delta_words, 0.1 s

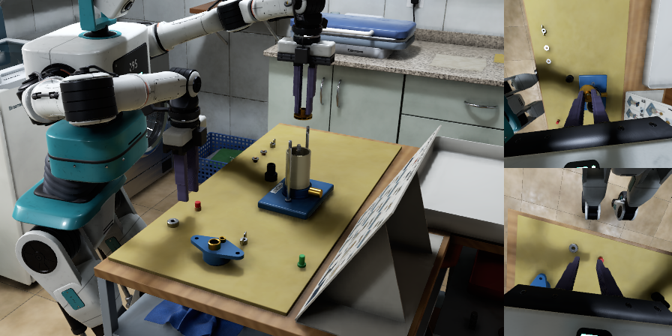R -144 634 1231, 0 100 0, 34 0 94, 42. L 129 490 1397, 0 100 -1, 94 0 -35, 17. Base. Camera 713, 0 42 91, 100 -1 0

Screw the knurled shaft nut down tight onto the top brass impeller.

R left 1 down 1 near 1 tipaway 0 L near 1 tipaway 0 close 17 B500500451
